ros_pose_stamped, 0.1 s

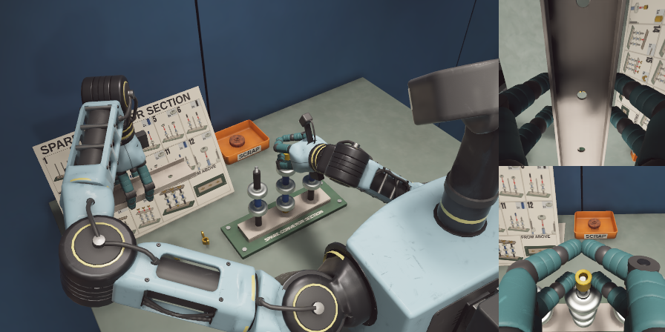R 496 18 238, 90 7 -44, 7 -100 -1, 0, tips 19 -7 130, 19 7 130, -19 16 131, -19 -13 131. L 495 364 276, 0 0 -100, 100 9 0, 50, tips 19 33 131, 19 -33 131, -19 -33 131, -19 33 131. Base. Camera -211 439 941, 67 -31 -68, -45 -89 -4
right_pose: {position: {x: 0.4962, y: 0.0181, z: 0.2383}, orientation: {x: -0.847, y: -0.030, z: -0.531, w: 0.022}}
right_gripper: {position: 0.0000}
right_thumb: {thumb_x: 0.0186, thumb_y: -0.0068, thumb_z: 0.1304}
right_index: {index_x: 0.0186, index_y: 0.0067, index_z: 0.1299}
right_middle: {middle_x: -0.0186, middle_y: 0.0157, middle_z: 0.1312}
right_ring: {ring_x: -0.0186, ring_y: -0.0129, ring_z: 0.1309}
left_pose: {position: {x: 0.4946, y: 0.3642, z: 0.2760}, orientation: {x: -0.674, y: -0.739, z: 0.001, w: 0.000}}
left_gripper: {position: 0.0496}
left_thumb: {thumb_x: 0.0189, thumb_y: 0.0330, thumb_z: 0.1308}
left_index: {index_x: 0.0186, index_y: -0.0328, index_z: 0.1307}
left_middle: {middle_x: -0.0186, middle_y: -0.0329, middle_z: 0.1306}
left_ring: {ring_x: -0.0186, ring_y: 0.0330, ring_z: 0.1309}
base: {forward: 0.0000, left: 0.0000, turn_left: 0.000}

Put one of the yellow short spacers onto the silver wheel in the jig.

right_pose: {position: {x: 0.4960, y: 0.0179, z: 0.2362}, orientation: {x: -0.847, y: -0.030, z: -0.530, w: 0.022}}
right_thumb: {thumb_x: 0.0186, thumb_y: -0.0052, thumb_z: 0.1290}
right_index: {index_x: 0.0186, index_y: 0.0036, index_z: 0.1288}
right_middle: {middle_x: -0.0186, middle_y: 0.0100, middle_z: 0.1291}
right_ring: {ring_x: -0.0186, ring_y: -0.0081, ring_z: 0.1296}
left_pose: {position: {x: 0.4945, y: 0.3640, z: 0.2775}, orientation: {x: -0.674, y: -0.739, z: 0.001, w: 0.001}}
left_gripper: {position: 0.0351}
left_thumb: {thumb_x: 0.0190, thumb_y: 0.0141, thumb_z: 0.1268}
left_index: {index_x: 0.0176, index_y: -0.0017, index_z: 0.1207}
left_middle: {middle_x: -0.0196, middle_y: -0.0029, middle_z: 0.1216}
left_ring: {ring_x: -0.0196, ring_y: 0.0030, ring_z: 0.1219}
base: {forward: 0.0001, left: 0.0001, turn_left: 0.000}
